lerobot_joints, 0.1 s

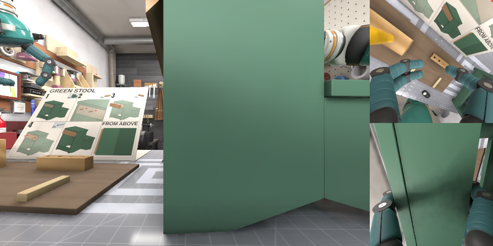R joints 89 29 -31 57 -38 79 -65, 528 70 1233, -36 93 0, 0 0 -100, 126, tips 0 -75 145, 12 65 147, -12 74 146. L joints 58 130 -38 96 -57 84 -35, 355 543 1170, 24 2 -97, 81 -56 19, 40, tips 0 35 134, 12 -21 131, -12 -23 131. Torso joints 461. Base. Head 25 0. Camera 188 38 1080, 91 42 0, 42 -91 0
{"right_j1.pos": 89.0, "right_j2.pos": 29.2, "right_j3.pos": -31.2, "right_j4.pos": 56.5, "right_j5.pos": -38.3, "right_j6.pos": 79.0, "right_j7.pos": -65.2, "right_grip.pos": 100, "right_thumb_x.pos": 0.0, "right_thumb_y.pos": -74.9, "right_thumb_z.pos": 145.2, "right_index_x.pos": 11.5, "right_index_y.pos": 65.3, "right_index_z.pos": 146.9, "right_middle_x.pos": -11.5, "right_middle_y.pos": 73.6, "right_middle_z.pos": 146.2, "left_j1.pos": 58.3, "left_j2.pos": 129.8, "left_j3.pos": -37.5, "left_j4.pos": 96.3, "left_j5.pos": -56.9, "left_j6.pos": 84.1, "left_j7.pos": -35.0, "left_grip.pos": 31, "left_thumb_x.pos": 0.0, "left_thumb_y.pos": 34.9, "left_thumb_z.pos": 134.2, "left_index_x.pos": 11.5, "left_index_y.pos": -20.8, "left_index_z.pos": 130.8, "left_middle_x.pos": -11.5, "left_middle_y.pos": -22.8, "left_middle_z.pos": 130.9, "t1.pos": 460.5, "forward.pos": 0.0, "left.pos": 0.0, "turn_left.pos": 0.0, "pan.pos": 25.1, "tilt.pos": 0.0}

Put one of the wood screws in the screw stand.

{"right_j1.pos": 89.0, "right_j2.pos": 29.2, "right_j3.pos": -31.2, "right_j4.pos": 56.5, "right_j5.pos": -38.3, "right_j6.pos": 79.0, "right_j7.pos": -65.2, "right_grip.pos": 99, "right_thumb_x.pos": 0.0, "right_thumb_y.pos": -74.8, "right_thumb_z.pos": 145.3, "right_index_x.pos": 11.5, "right_index_y.pos": 60.8, "right_index_z.pos": 146.3, "right_middle_x.pos": -11.5, "right_middle_y.pos": 73.3, "right_middle_z.pos": 146.4, "left_j1.pos": 57.4, "left_j2.pos": 124.6, "left_j3.pos": -35.5, "left_j4.pos": 99.8, "left_j5.pos": -59.2, "left_j6.pos": 81.7, "left_j7.pos": -37.2, "left_grip.pos": 23, "left_thumb_x.pos": 0.0, "left_thumb_y.pos": 27.1, "left_thumb_z.pos": 129.4, "left_index_x.pos": 11.5, "left_index_y.pos": -16.8, "left_index_z.pos": 130.8, "left_middle_x.pos": -11.5, "left_middle_y.pos": -18.2, "left_middle_z.pos": 130.8, "t1.pos": 460.5, "forward.pos": 0.0, "left.pos": 0.0, "turn_left.pos": 0.0, "pan.pos": 25.0, "tilt.pos": 0.1}
